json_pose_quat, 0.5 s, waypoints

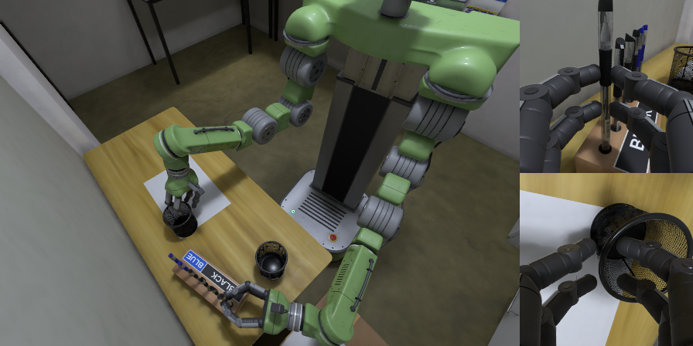R 602 -274 96, 21 2 -98, 98 4 21, 17, tips 18 -16 147, 18 17 147, -18 17 146, -18 -17 146. L 721 27 118, 45 -89 0, -89 -45 -1, 4, tips 18 9 146, 18 -11 146, -18 -10 146, -18 10 146. Base. Camera 732 172 805, -43 -39 -82, -63 78 -4
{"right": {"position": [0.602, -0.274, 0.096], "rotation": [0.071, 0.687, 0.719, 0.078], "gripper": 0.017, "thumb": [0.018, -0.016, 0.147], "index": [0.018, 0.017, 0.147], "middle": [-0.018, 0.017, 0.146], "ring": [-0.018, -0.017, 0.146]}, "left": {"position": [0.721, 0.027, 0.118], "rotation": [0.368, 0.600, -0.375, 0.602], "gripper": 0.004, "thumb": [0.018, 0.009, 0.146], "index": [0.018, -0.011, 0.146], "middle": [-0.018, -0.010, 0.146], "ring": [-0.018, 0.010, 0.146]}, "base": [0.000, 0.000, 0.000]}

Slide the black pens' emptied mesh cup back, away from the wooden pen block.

{"right": {"position": [0.601, -0.274, 0.093], "gripper": 0.000, "thumb": [0.018, -0.006, 0.147], "index": [0.018, 0.008, 0.147], "middle": [-0.018, 0.010, 0.146], "ring": [-0.018, -0.010, 0.146]}, "left": {"position": [0.721, 0.027, 0.113], "gripper": 0.000, "thumb": [0.018, -0.005, 0.139], "index": [0.019, 0.009, 0.136], "middle": [-0.017, 0.011, 0.135], "ring": [-0.017, -0.010, 0.136]}}
